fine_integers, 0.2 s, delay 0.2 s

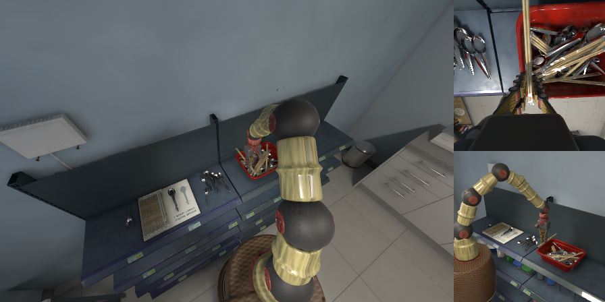R 605 -91 156, 0 -1 -100, 28 -96 1, 12. Base. Camera 57 174 957, 65 -13 -75, -20 -98 0
60543,-9129,15592,31012,4447,-22,1207,0,0,0

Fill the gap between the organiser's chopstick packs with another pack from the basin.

56902,3071,14289,31098,4469,-73,0,-3,-21,-2
